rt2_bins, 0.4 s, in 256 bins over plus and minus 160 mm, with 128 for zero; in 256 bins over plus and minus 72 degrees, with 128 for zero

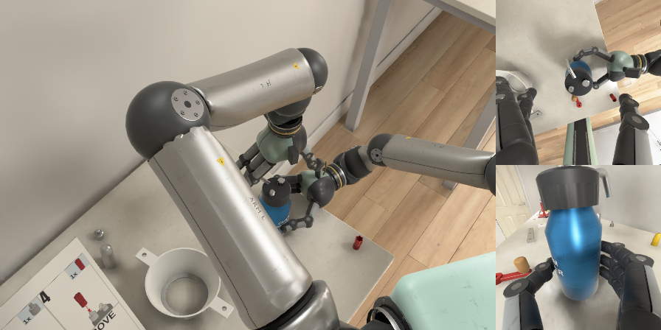R 529 125 53, -29 95 -9, 96 29 0, 63, tips 0 -42 144, 23 38 146, 0 38 146, -23 38 146. L 525 134 208, 0 -1 -100, 11 -99 1, 126, tips 0 75 145, 23 -102 130, 0 -74 147, -23 -102 129. Base. Camera -87 417 1139, 56 -20 -80, -28 -96 4

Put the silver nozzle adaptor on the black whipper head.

0 128 128 128 128 128 128 158 128 128 128 128 128 128 128 128 128 128 128 128 131 142 138 128 128 151 45 128 117 128 128 128 128 128 139 128 128 128 128 128 128 128
